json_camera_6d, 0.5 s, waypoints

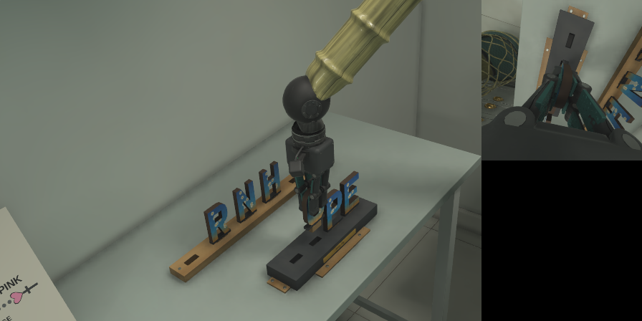R 148 81 1155, 12 83 54, -73 -29 62, 11. Camera 1704, -12 -84 -54
{"arm": {"position": [0.148, 0.081, 1.155], "rotation": [-0.674, 0.467, -0.572, -0.729, -0.294, 0.618], "gripper": 0.011}}

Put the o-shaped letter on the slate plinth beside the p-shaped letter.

{"arm": {"position": [0.149, 0.098, 1.166], "rotation": [-0.673, 0.468, -0.572, -0.729, -0.291, 0.620], "gripper": 0.000}}
